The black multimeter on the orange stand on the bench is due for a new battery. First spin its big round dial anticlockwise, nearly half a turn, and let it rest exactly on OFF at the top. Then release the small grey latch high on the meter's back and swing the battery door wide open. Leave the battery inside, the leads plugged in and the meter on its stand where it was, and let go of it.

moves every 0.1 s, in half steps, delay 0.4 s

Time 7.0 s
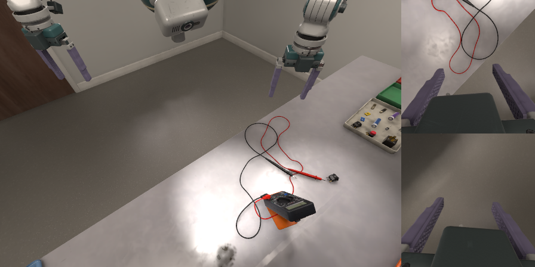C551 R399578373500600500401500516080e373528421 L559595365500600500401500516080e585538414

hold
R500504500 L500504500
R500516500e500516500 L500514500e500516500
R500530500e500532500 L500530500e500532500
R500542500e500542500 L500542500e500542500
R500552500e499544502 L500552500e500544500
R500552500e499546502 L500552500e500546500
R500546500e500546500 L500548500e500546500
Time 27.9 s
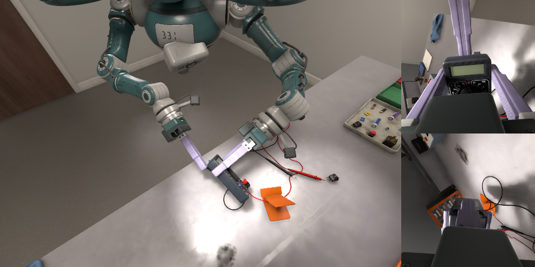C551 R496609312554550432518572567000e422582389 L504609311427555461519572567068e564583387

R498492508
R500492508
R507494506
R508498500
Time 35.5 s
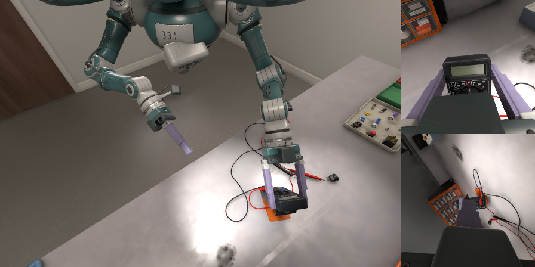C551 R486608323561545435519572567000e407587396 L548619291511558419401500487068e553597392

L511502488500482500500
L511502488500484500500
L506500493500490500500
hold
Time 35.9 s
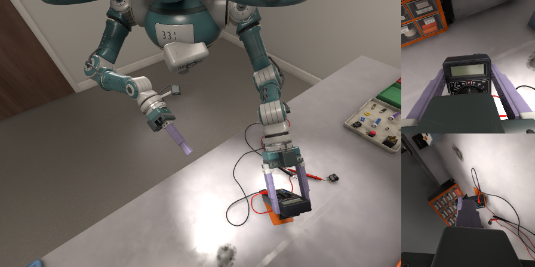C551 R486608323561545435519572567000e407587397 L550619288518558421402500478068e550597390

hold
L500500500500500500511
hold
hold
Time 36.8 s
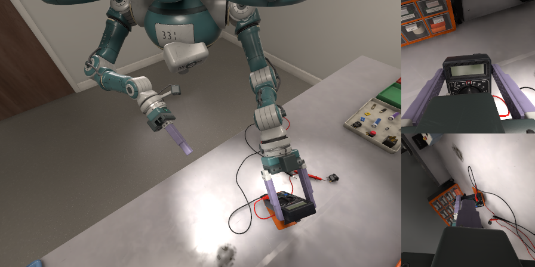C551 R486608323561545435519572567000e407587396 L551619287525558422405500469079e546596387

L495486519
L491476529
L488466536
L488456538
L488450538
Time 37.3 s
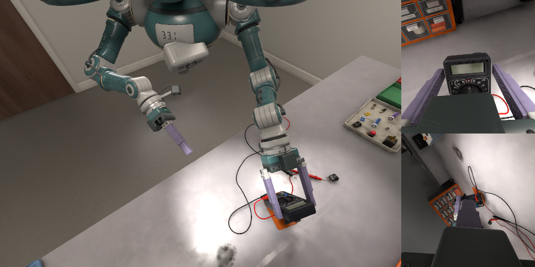C551 R486608323561545435519572567000e407587397 L551618288525558422405500469079e546596387

L489450532
L493454527
L496472515
L499490504
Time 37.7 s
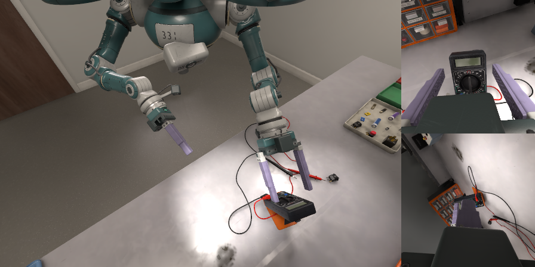C551 R486608323561545435519572567000e406586396 L549610296525558422405500469079e549598390

hold
hold
hold
hold
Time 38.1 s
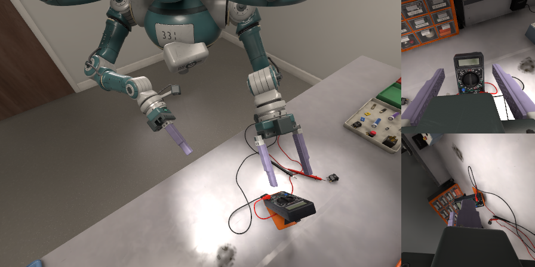C551 R486608323561545435519572567000e406586396 L547603300525558422405500469079e550597391

hold
hold
hold
hold
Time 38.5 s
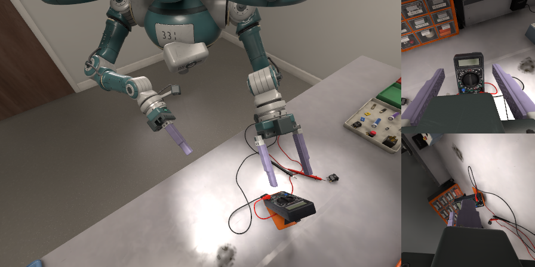C551 R486608323561545435519572567000e407587397 L547602300525558422405500469079e550597390

hold
hold
hold
hold
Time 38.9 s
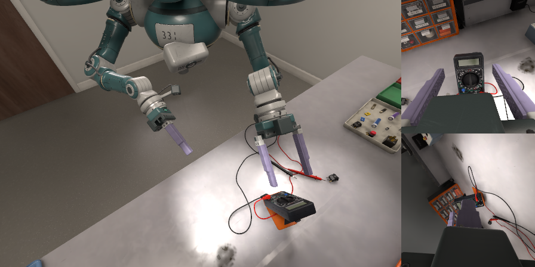C551 R486608323561545435519572567000e407587397 L547602300525558422405500469079e550597390

done
